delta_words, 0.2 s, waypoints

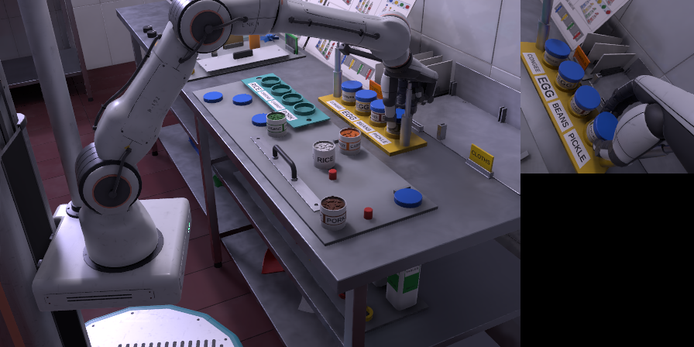R 311 664 1306, 0 100 0, 59 0 81, 45, tips 22 34 176, 34 101 178, 9 100 178, -14 59 85, -30 57 78. Camera 722, -3 53 85, 100 5 0

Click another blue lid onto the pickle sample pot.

R down 3 away 1 close 15t502515498i499492499m499493498r500500499l500500500
